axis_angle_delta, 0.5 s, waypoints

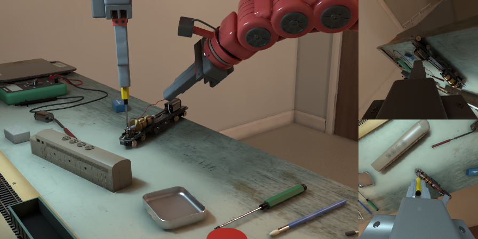R 655 -188 970, 0 0 -100, -49 -87 0, 10. L 527 -247 909, 23 -75 -62, 45 65 -61, 0. Camera 991 447 1140, -54 -78 -32, -82 58 -3

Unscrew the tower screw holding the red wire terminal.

right position: -0.1 -0.1 0.1; rotation: -0.35 -0.51 0.78 0.1; gripper: 0.1
left position: -0.1 0.1 -0.3; rotation: 0.66 0.43 0.62 0.6; gripper: 0.0
